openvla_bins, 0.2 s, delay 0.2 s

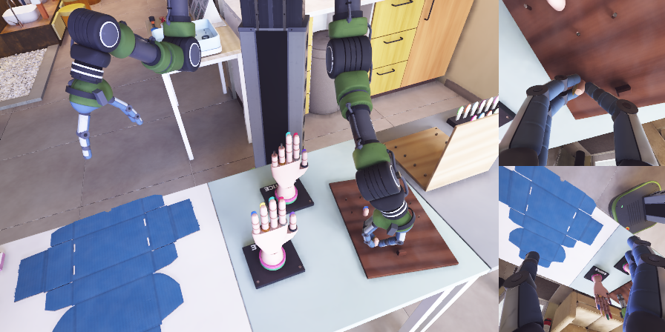R -333 -77 741, 9 70 71, 56 -63 54, 126, tips 0 -75 146, 12 74 147, -12 74 147. L 345 203 821, -2 67 75, 93 28 -23, 5, tips 0 11 145, 12 -11 146, -12 -11 147. Base. Camera 792, -10 -70 -71

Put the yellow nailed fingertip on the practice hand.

128 128 128 128 128 128 255 128 128 128 128 128 128 128 128 128 100 110 118 129 136 136 0 128 128 128 128 128 128 128 128 128 128 128 128
